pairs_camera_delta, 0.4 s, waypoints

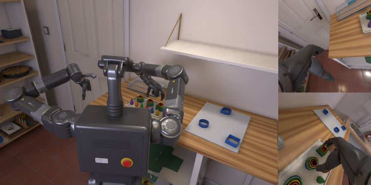R 107 29 1327, -2 87 49, 94 18 -28, 85, tips 15 -3 125, 24 97 126, 6 97 126, -10 41 64, -22 39 58. L -336 7 1252, -2 87 49, -8 48 -87, 96, tips 15 12 123, 21 -106 124, 4 -106 125, -13 -107 122, -28 -104 102. Base. Camera 758, 2 -87 -49

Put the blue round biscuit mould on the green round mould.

R: position x=+126 y=+45 z=-70 rotation rx=+0.2 ry=-11.8 rz=-6.6 grip=+1 thumb thumb_x=+0 thumb_y=+0 thumb_z=+0 index index_x=+0 index_y=+0 index_z=+0 middle middle_x=+0 middle_y=+0 middle_z=+0 ring ring_x=+0 ring_y=+0 ring_z=+1 little little_x=+0 little_y=+0 little_z=+2 | L: position x=+1 y=+0 z=+0 | base forward=+0 left=+0 turn_left=+0.0
